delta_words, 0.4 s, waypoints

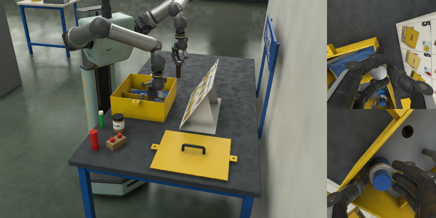R -32 805 1516, -5 100 5, -55 -7 83, 40, tips 0 -31 145, 23 26 147, 0 27 147, -23 26 146. L 101 674 1764, 0 100 -1, 83 -1 -56, 24, tips 0 17 144, 23 6 142, 0 -25 147, -23 8 142. Base. Camera 912, 0 49 87, 100 -1 0

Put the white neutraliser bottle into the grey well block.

R away 2 tipaway 0 close 2t500502499i500500500m500500500r500500500 L right 0 close 15t500488495i500499500m500521492r500499500 B500500500
